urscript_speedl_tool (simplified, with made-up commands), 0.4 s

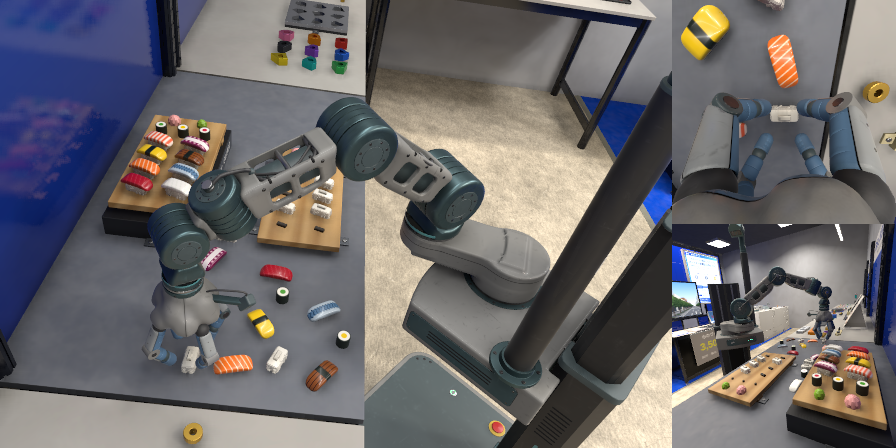R -145 809 550, 1 100 0, -74 1 -67, 53, tips 0 -36 157, 36 0 157, 0 36 157, -36 0 158. Base. Camera 1660, 9 67 74, 99 -13 0

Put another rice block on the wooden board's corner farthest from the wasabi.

speedl(in_tool([0.001, 0.003, 0.005, 0.00, 0.00, 0.01]), a=5)
rq_move(171)
set_thumb([0.000, 0.000, 0.000])
set_index([0.000, 0.000, 0.000])
set_middle([0.000, 0.000, 0.000])
set_ring([0.000, 0.000, 0.000])
set_base([0.000, 0.000, 0.000])
